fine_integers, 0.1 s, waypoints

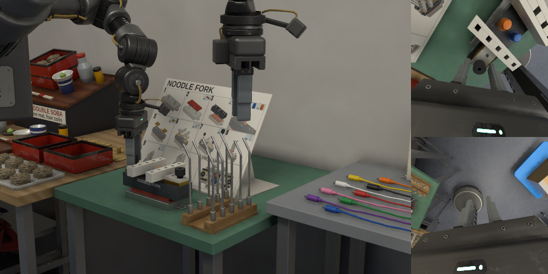R 440 -401 351, -1 0 -100, -17 -99 0, 28. L 409 255 99, 0 0 -100, -54 -84 0, 40. Base. Camera 65 -1295 549, 32 92 -24, 94 -33 0
44034,-40135,35072,-31286,2701,85,2788,40863,25484,9885,30158,-8785,2,4011,0,0,0

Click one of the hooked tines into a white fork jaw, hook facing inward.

44012,-40119,35078,-31285,2700,85,2788,40861,25374,11674,30172,-8702,3,4011,-97,0,0
